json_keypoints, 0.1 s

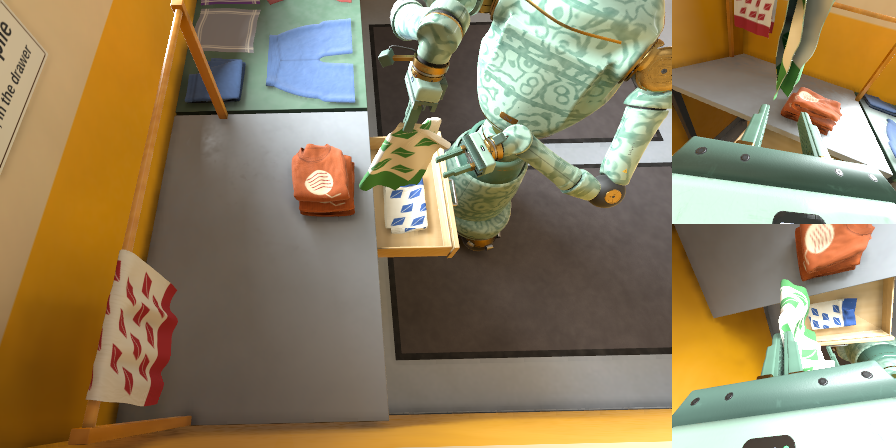R 611 -127 1219, 30 4 -95, -73 -64 -26, 3. L 499 -44 1001, 82 -54 -18, -55 -84 0, 41. Base. Camera 1126 105 1896, -31 -27 -91, -64 77 -1
{"right": {"points": [574.7, -132.1, 1333.3, 619.4, -119.5, 1222.0, 602.4, -134.4, 1216.0]}, "left": {"points": [400.5, 20.3, 1022.6, 482.6, -69.9, 1001.4, 515.9, -19.1, 1001.2]}, "base": [0.0, 0.0, 0.000]}

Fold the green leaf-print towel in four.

{"right": {"points": [574.6, -132.2, 1333.2, 618.1, -120.6, 1221.5, 603.6, -133.3, 1216.4]}, "left": {"points": [394.0, -4.9, 1027.3, 488.4, -81.6, 1006.1, 513.1, -29.0, 1005.9]}}
